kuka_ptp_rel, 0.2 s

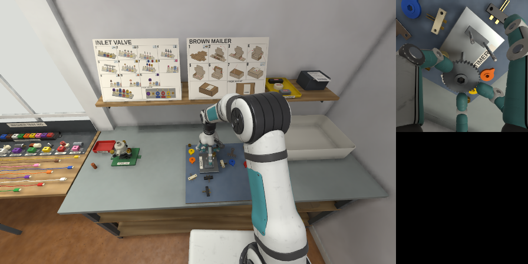R joints -15 35 98 -4 47 -58, 602 137 139, 1 -5 -100, 24 97 -4, 46, tips 0 -34 135, 89 -29 145, 18 24 133, -18 24 133, -89 -29 145. Torso joints 758. Base. Camera 24 190 857, 71 1 -71, 2 -100 0

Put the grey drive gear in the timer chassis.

PTP_REL {A1 0.00, A2 1.07, A3 -0.03, A4 -0.06, A5 -1.02, A6 0.09}
GRIP(31.5)
